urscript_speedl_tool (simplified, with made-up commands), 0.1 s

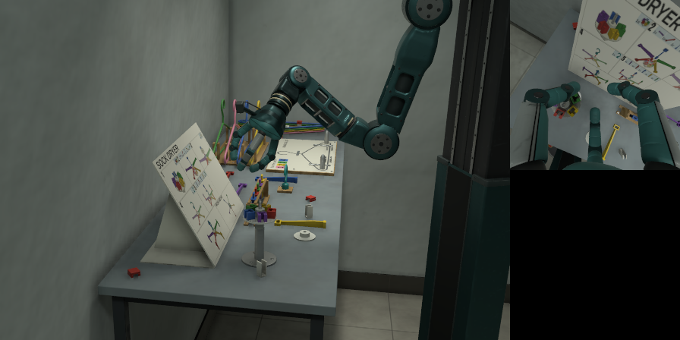R -21 444 1457, -51 86 -3, 10 10 99, 48, tips 0 -35 153, 27 15 153, -27 16 153. Base. Camera 1528, 0 30 95, 100 -1 0

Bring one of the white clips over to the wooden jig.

speedl(in_tool([-0.071, -0.147, 0.035, 0.10, -0.43, -0.29]), a=5)
rq_move(229)
set_thumb([0.000, 0.167, -0.050])
set_index([-0.164, -0.098, -0.090])
set_middle([0.163, -0.097, -0.090])
set_base([0.000, 0.000, 0.00])
